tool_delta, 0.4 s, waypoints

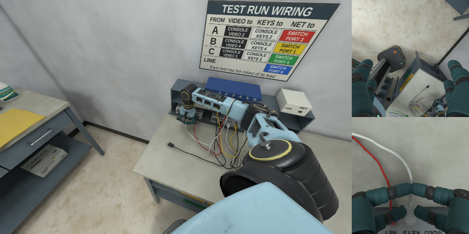R 68 571 522, 2 100 3, -94 1 34, 0, tips 19 -5 109, 19 7 109, -19 13 108, -19 -13 108. L -494 73 99, 0 100 0, -22 0 97, 112, tips 19 66 131, 19 -66 131, -19 -66 131, -19 66 131. Base. Head -38 45. Camera 647, 0 71 71, 100 0 0

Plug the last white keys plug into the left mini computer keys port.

R465500542499499499500t500512488i500482482m500484486r500516486 L500500500500500500500 B500500500
